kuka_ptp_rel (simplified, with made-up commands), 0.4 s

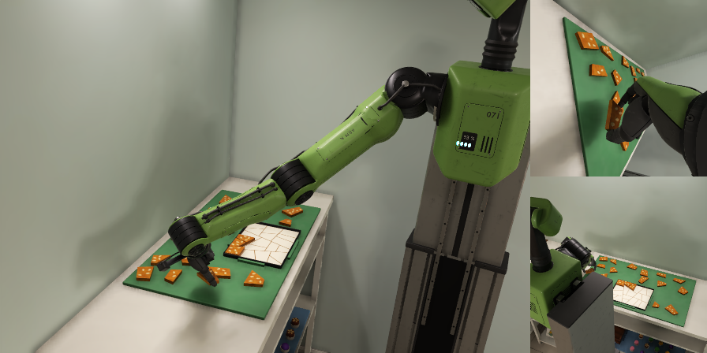R joints 28 37 43 -113 91, 328 -537 917, -38 31 -87, -66 -75 2, 34, tips 15 12 125, 15 79 125, 6 43 68, -10 41 60. Torso joints 856. Base. Camera 1271 61 1618, -84 -41 -36, -46 88 7

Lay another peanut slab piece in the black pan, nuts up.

PTP_REL {A1 0.00, A2 0.18, A3 -0.25, A4 0.26, A5 -0.19}
GRIP(20.0)
SET_base({forward 0.0, left 0.0, turn_left -3.98})
